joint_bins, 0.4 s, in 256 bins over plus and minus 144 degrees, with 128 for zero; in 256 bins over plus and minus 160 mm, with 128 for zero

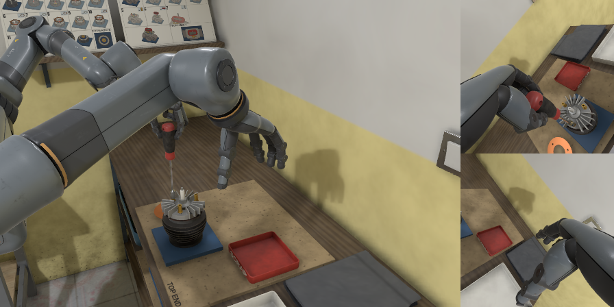R joints 68 111 -45 119 112 -65 13, 514 -334 418, 0 1 -100, 94 35 0, 96, tips 17 -13 122, 29 106 123, 6 107 125, -18 107 121. L joints 119 78 -97 135 85 -55 63, 492 54 352, -1 0 -100, -91 42 1, 24, tips 16 -27 123, 26 -70 125, 6 -64 123, -13 -41 58. Torso joints 723. Base. Camera 223 -862 738, 40 81 -43, 89 -45 -2

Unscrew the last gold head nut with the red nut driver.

128 128 128 128 128 128 128 255 128 128 128 128 128 128 128 128 128 128 128 128 135 113 126 122 134 103 174 25 128 127 128 128 128 128 128 128 128 128 127 127 129 128 128 128
